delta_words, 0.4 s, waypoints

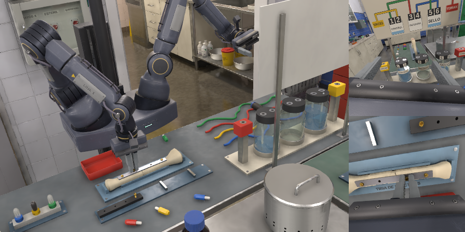R -204 687 948, 0 100 0, -90 0 -45, 8. L 314 442 1376, 48 8 -88, -86 28 -44, 110. Base. Camera 741, -4 47 88, 100 9 0

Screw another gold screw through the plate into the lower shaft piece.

R right 0 cw 49 close 8 L right 0 tipaway 0 B500500500
